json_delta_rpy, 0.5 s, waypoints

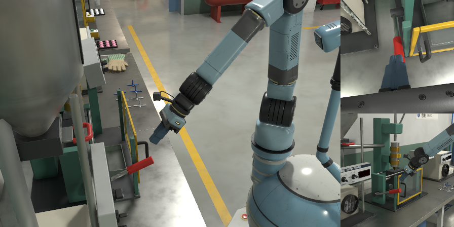R 433 522 1068, 45 44 -78, 71 -70 1, 0. Camera -134 1352 1779, 44 -73 -52, -86 -51 -1

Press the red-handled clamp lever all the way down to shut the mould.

{"arm": {"position": {"x": -29.9, "y": -29.9, "z": 56.2}, "rotation": {"roll": -0.1, "pitch": 0.2, "yaw": 0.0}, "grip": 0.70}}
